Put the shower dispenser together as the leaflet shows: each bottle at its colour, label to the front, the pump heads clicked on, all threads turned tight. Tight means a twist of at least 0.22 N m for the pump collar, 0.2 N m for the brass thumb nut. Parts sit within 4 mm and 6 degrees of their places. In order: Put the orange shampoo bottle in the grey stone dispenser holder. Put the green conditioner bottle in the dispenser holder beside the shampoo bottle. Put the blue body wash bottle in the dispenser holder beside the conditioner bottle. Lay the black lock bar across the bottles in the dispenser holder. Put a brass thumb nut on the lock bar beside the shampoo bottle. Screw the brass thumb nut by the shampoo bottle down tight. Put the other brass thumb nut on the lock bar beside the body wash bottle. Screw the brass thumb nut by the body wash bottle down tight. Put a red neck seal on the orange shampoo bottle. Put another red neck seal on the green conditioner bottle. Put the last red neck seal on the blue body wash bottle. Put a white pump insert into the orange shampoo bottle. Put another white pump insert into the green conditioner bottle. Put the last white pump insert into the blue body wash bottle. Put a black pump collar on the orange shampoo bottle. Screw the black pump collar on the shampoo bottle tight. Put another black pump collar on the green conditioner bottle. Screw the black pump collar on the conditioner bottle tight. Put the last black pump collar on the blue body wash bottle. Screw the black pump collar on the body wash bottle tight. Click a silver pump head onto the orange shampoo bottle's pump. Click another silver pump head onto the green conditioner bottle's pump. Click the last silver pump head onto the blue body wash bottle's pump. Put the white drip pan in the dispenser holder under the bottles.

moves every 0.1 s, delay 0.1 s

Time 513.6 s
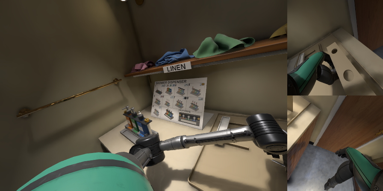C516 R592587208500600500592500540096t515488623i521606624m504606625r487607622l472604602e554583127 L583600313512598487427500432017t515468624i523436625m506436625r490459557l479459552e484577336 E567509

L478469518500490500500r499499499e488484510
L466469528500485501500
L458471534500481501500
L454475537500478501500r500498499l500499499
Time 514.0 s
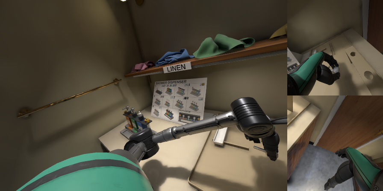C516 R592587208500600500592500540096t515488623i521606624m504606625r487607622l472604602e554583127 L570588325515598490443500418017t515468624i523436625m507436625r490458557l478459551e476571341 E567509

L452477539500475501500
L452479540500473501500
L452480540500472501500e465472506
L452481540500470501500
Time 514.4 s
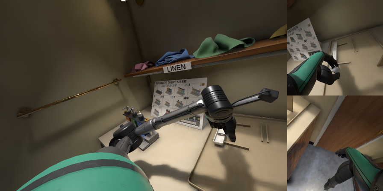C516 R592587208500600500592500540096t515488623i521606624m504606625r487607622l472604602e554583127 L553581339517598495472500404017t515468624i523436625m507436625r490457556l478458550e462561344 E567509

L451481540500469501500
L451483540500468501500
L451483540500468501500
L451483540500468501500
